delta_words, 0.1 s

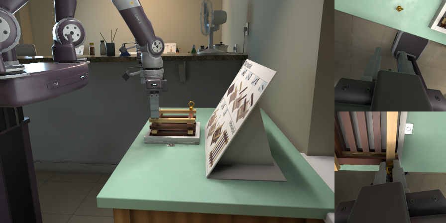R -49 241 918, 0 100 0, 10 0 -100, 14. L -102 166 1203, -1 100 0, 0 0 -100, 36. Base. Camera 338, -1 25 97, 100 2 0

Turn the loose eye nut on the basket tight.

R right 0 cw 27 close 14 L right 0 B500500500
